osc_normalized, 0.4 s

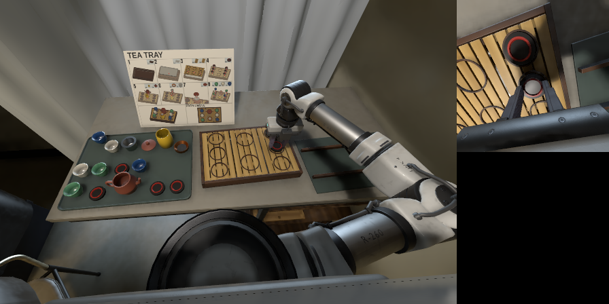R 654 -217 62, 1 0 -100, -2 -100 0, 37. Base. Camera 242 -5 608, 58 -4 -82, -6 -100 0

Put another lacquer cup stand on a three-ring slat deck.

[0.001, 0.000, -0.014, 0.001, 0.000, -0.014, 0.05, 0.000, 0.000, 0.000]
